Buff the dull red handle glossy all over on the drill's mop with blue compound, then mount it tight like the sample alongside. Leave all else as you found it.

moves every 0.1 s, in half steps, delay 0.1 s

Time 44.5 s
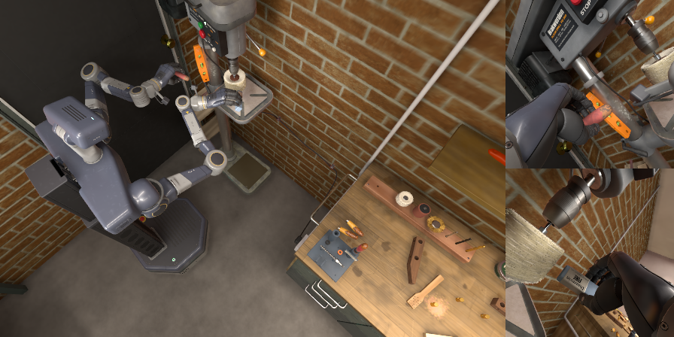C565 R479766463581559507558419512024t516528624i521567625m505566625r488565622l472564609e457775387 L413759495539571559460571441018t515470624i521437625m503437625r488439622l472440610e316753490

hold
hold
hold
hold
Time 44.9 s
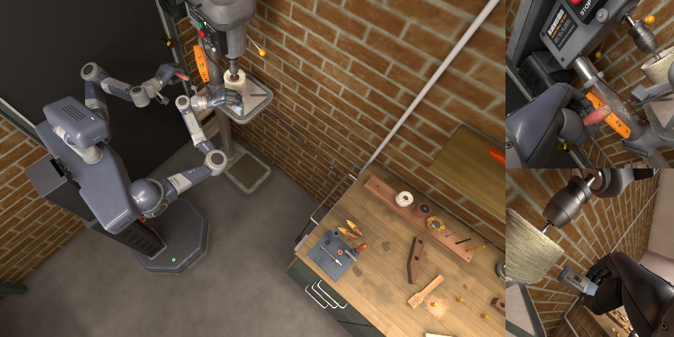C565 R479766463581559507558419512024t516528624i521567625m505566625r488565622l472564609e457775387 L413759495539571559460571441018t516470624i521437625m503437625r488439622l472440610e316753490

hold
hold
Rt503531488m500491496r501495498
hold
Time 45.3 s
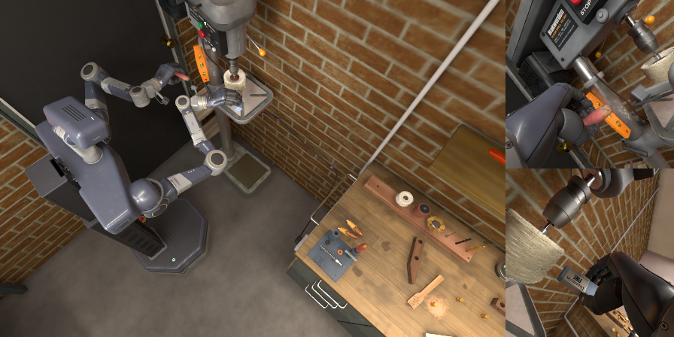C565 R479766463581559507558419512024t516528624i521567625m505566625r488565622l472564609e457775387 L413759495539571559460571441018t516470624i521437625m503437625r488439622l472440610e316753490

hold
hold
hold
hold
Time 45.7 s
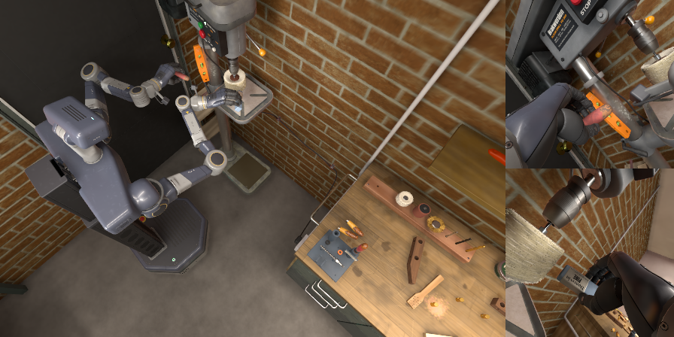C565 R479766463581559507558419512024t517528624i521567625m504566624r489565621l472564609e457775387 L413759495539571559460571441018t516470624i521437625m503437625r488439622l472440610e316753490

hold
hold
hold
hold
